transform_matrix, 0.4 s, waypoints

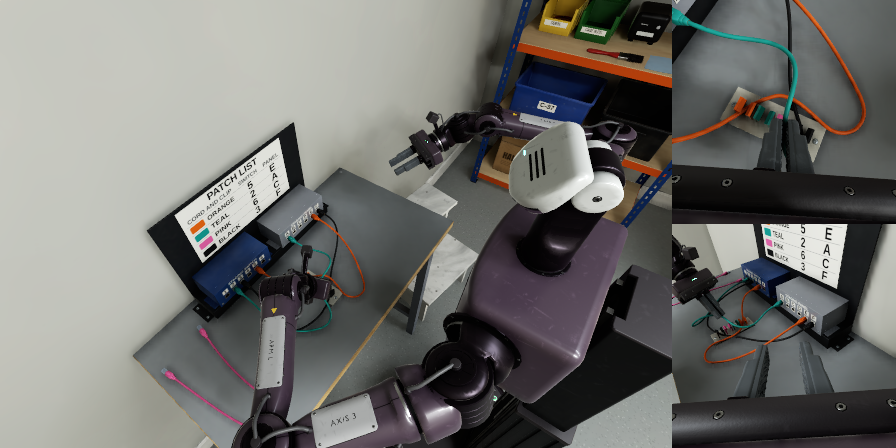R 480 -280 234, 53 75 -39, 82 -58 0, 30. L 493 84 71, 20 -57 -80, -94 -33 0, 4. Base. Camera 83 458 965, 43 -49 -76, -79 -61 -6
right matrix: 0.223 0.817 0.532 0.480 0.317 -0.577 0.753 -0.280 0.922 0.001 -0.388 0.234; gripper: 0.030
left matrix: 0.269 -0.943 0.198 0.493 -0.753 -0.334 -0.567 0.084 0.600 0.003 -0.800 0.071; gripper: 0.004
base: 0.000 0.000 0.000

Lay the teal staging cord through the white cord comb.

right matrix: 0.224 0.817 0.531 0.480 0.318 -0.577 0.753 -0.280 0.921 0.001 -0.389 0.233
left matrix: -0.083 -0.995 -0.051 0.521 -0.836 0.097 -0.541 0.095 0.543 -0.003 -0.840 0.066; gripper: 0.000
